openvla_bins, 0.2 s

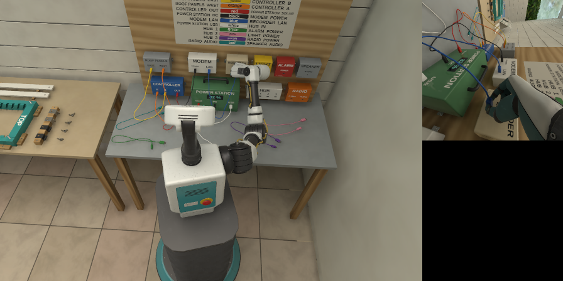R 144 -376 1620, 1 -20 98, -99 -10 -1, 2, tips 16 35 124, 16 60 125, 7 45 63, -10 43 56, -22 42 51. Base. Camera 2168, 1 -60 -80

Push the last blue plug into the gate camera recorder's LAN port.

128 128 128 128 128 128 0 127 129 127 128 126 127 128 128 128 128 128 128 128 128 127 128 128 128
